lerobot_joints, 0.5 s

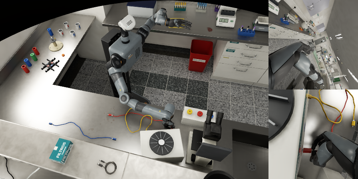R joints 50 42 -27 57 -132 91 2, 695 -307 70, 67 1 -74, -73 -14 -67, 0, tips 17 37 107, 25 53 108, 6 44 69, -13 40 61. L joints -27 70 78 144 -116 63 -32, 414 314 543, 88 -45 17, -48 -85 24, 96, tips 17 13 122, 29 -106 123, 6 -107 125, -18 -107 121. Torso joints 742. Base. Camera 889 -935 1520, -38 44 -82, 81 58 -7
{"right_j1.pos": 50.0, "right_j2.pos": 41.7, "right_j3.pos": -26.9, "right_j4.pos": 56.6, "right_j5.pos": -131.5, "right_j6.pos": 91.3, "right_j7.pos": 2.0, "right_grip.pos": 0, "right_thumb_x.pos": 16.9, "right_thumb_y.pos": 36.6, "right_thumb_z.pos": 107.1, "right_index_x.pos": 24.5, "right_index_y.pos": 53.2, "right_index_z.pos": 108.5, "right_middle_x.pos": 5.6, "right_middle_y.pos": 44.1, "right_middle_z.pos": 68.7, "right_ring_x.pos": -13.2, "right_ring_y.pos": 40.1, "right_ring_z.pos": 60.7, "left_j1.pos": -27.1, "left_j2.pos": 69.7, "left_j3.pos": 78.3, "left_j4.pos": 143.7, "left_j5.pos": -116.2, "left_j6.pos": 63.0, "left_j7.pos": -32.0, "left_grip.pos": 100, "left_thumb_x.pos": 16.8, "left_thumb_y.pos": 12.6, "left_thumb_z.pos": 122.0, "left_index_x.pos": 29.1, "left_index_y.pos": -106.0, "left_index_z.pos": 123.5, "left_middle_x.pos": 5.6, "left_middle_y.pos": -106.9, "left_middle_z.pos": 124.6, "left_ring_x.pos": -18.0, "left_ring_y.pos": -107.0, "left_ring_z.pos": 121.0, "t1.pos": 741.9, "forward.pos": 0.0, "left.pos": 0.0, "turn_left.pos": 0.0}

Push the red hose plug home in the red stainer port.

{"right_j1.pos": 51.2, "right_j2.pos": 41.7, "right_j3.pos": -27.0, "right_j4.pos": 53.4, "right_j5.pos": -132.1, "right_j6.pos": 89.8, "right_j7.pos": 0.3, "right_grip.pos": 0, "right_thumb_x.pos": 19.8, "right_thumb_y.pos": 51.3, "right_thumb_z.pos": 98.8, "right_index_x.pos": 23.5, "right_index_y.pos": 37.0, "right_index_z.pos": 98.1, "right_middle_x.pos": 5.6, "right_middle_y.pos": 44.6, "right_middle_z.pos": 64.5, "right_ring_x.pos": -13.3, "right_ring_y.pos": 41.5, "right_ring_z.pos": 57.1, "left_j1.pos": -26.9, "left_j2.pos": 70.8, "left_j3.pos": 77.8, "left_j4.pos": 143.6, "left_j5.pos": -116.9, "left_j6.pos": 63.3, "left_j7.pos": -31.1, "left_grip.pos": 100, "left_thumb_x.pos": 16.8, "left_thumb_y.pos": 12.6, "left_thumb_z.pos": 122.0, "left_index_x.pos": 29.1, "left_index_y.pos": -105.9, "left_index_z.pos": 123.5, "left_middle_x.pos": 5.6, "left_middle_y.pos": -106.9, "left_middle_z.pos": 124.6, "left_ring_x.pos": -18.0, "left_ring_y.pos": -107.0, "left_ring_z.pos": 121.0, "t1.pos": 742.0, "forward.pos": -0.1, "left.pos": 0.0, "turn_left.pos": 0.1}
